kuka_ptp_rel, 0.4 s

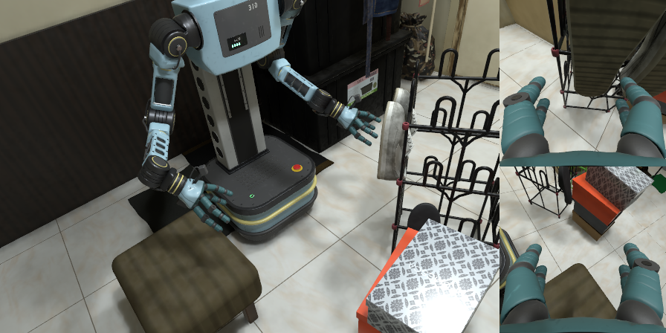R joints -16 18 31 103 68 -81 5, 413 -355 543, 52 53 -67, 81 -55 19, 112, tips 19 -66 131, 19 66 131, -19 66 131, -19 -66 131. L joints -33 -9 -3 109 116 32 -15, 397 285 472, 74 44 -50, 56 -82 12, 105, tips 19 61 131, 19 -61 131, -19 -61 131, -19 61 131. Torso joints 440. Camera 1122 -607 1260, -70 36 -62, 56 81 -17

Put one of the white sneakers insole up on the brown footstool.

L: PTP_REL {A1 2.19, A2 1.92, A3 -3.24, A4 -0.53, A5 0.62, A6 5.28, A7 -1.51}
L: GRIP(105.6)
